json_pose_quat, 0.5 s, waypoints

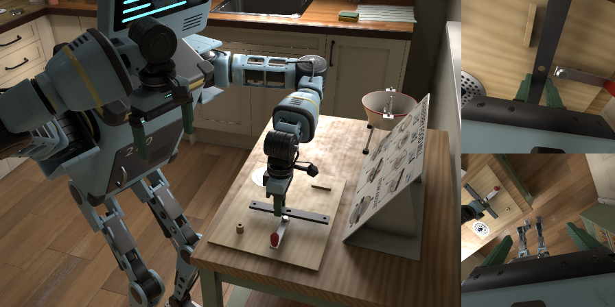R 397 -170 389, 0 0 -100, 0 -100 0, 110. L 461 138 39, 1 0 -100, 36 -93 1, 27. Base. Camera 1018 -642 853, -57 61 -55, 75 67 -4
{"right": {"position": [0.397, -0.170, 0.389], "rotation": [0.000, -1.000, 0.000, 0.000], "gripper": 0.110}, "left": {"position": [0.461, 0.138, 0.039], "rotation": [0.002, 0.983, 0.182, 0.005], "gripper": 0.027}, "base": [0.000, 0.000, 0.000]}

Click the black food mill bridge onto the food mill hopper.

{"left": {"position": [0.466, 0.229, 0.111], "rotation": [0.001, 0.999, 0.048, 0.002], "gripper": 0.000}}
